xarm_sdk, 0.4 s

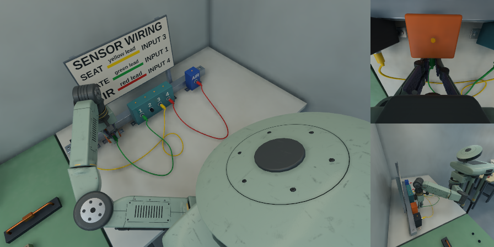R 727 133 62, -1 0 -100, 2 -100 0, 13. Base. Camera 113 155 771, 52 -32 -79, -62 -78 -9
arm.set_servo_cartesian([726.6, 132.9, 62.2, -180.0, 0.4, 1.3])
arm.set_gripper_position(94)
base.move(0.0, 0.0, 0.0)

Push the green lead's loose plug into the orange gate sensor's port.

arm.set_servo_cartesian([739.1, 132.7, 62.4, -180.0, 0.0, 1.3])
arm.set_gripper_position(3)
base.move(0.1, -0.1, 0.0)
